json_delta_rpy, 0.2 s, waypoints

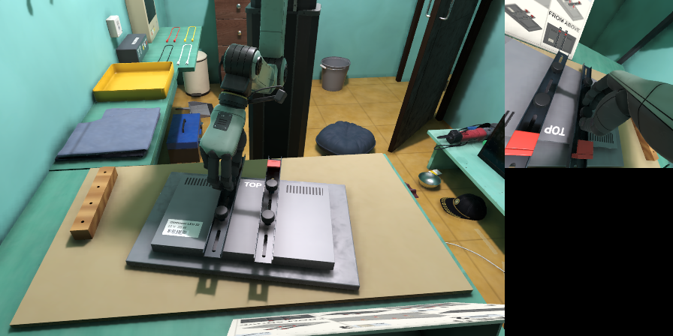R 576 -29 108, -1 -1 -100, 98 -22 0, 29, tips 19 32 148, 31 80 150, 8 80 149, -13 50 70. Base. Camera 1128 142 595, -76 -16 -62, -20 98 -1

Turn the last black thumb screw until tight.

{"arm": {"position": {"x": -0.5, "y": -0.7, "z": -0.1}, "rotation": {"roll": 0.4, "pitch": -0.3, "yaw": 17.0}, "thumb": {"thumb_x": 0.3, "thumb_y": -0.1, "thumb_z": -0.5}, "index": {"index_x": 0.0, "index_y": 0.5, "index_z": 0.0}, "middle": {"middle_x": 0.0, "middle_y": 0.1, "middle_z": 0.0}, "ring": {"ring_x": 0.0, "ring_y": -2.0, "ring_z": 8.0}}}
